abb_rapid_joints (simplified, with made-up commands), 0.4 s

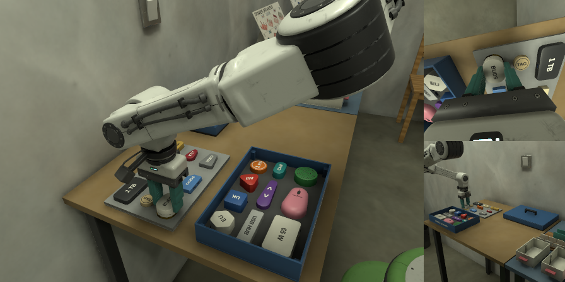R joints -93 76 116 88 -76 -64 88, 642 318 38, 1 0 -100, 100 0 1, 42. Torso joints 533. Base. Camera 313 694 488, 41 -75 -52, -89 -46 -5
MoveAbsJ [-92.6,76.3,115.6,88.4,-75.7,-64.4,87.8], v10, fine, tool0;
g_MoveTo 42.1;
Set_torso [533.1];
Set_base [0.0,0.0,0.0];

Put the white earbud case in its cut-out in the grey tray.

MoveAbsJ [-92.2,75.1,116.0,87.0,-74.9,-63.7,88.3], v30, fine, tool0;
g_MoveTo 32.3;
Set_base [0.2,0.2,0.0];
